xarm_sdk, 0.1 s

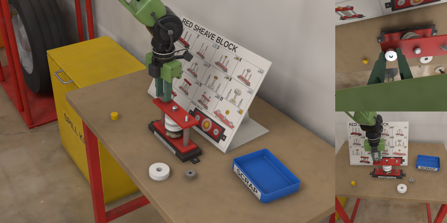R 903 -6 125, 0 0 -100, 35 -94 0, 27. Base. Camera 521 -1070 857, 29 77 -57, 94 -34 1
arm.set_servo_cartesian([902.9, -5.8, 124.9, -180.0, -0.1, 20.4])
arm.set_gripper_position(217)
base.move(0.0, 0.0, 0.0)

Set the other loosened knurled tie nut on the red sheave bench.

arm.set_servo_cartesian([902.9, -5.7, 126.7, -180.0, -0.1, 41.4])
arm.set_gripper_position(0)
base.move(-0.1, 0.1, 0.0)
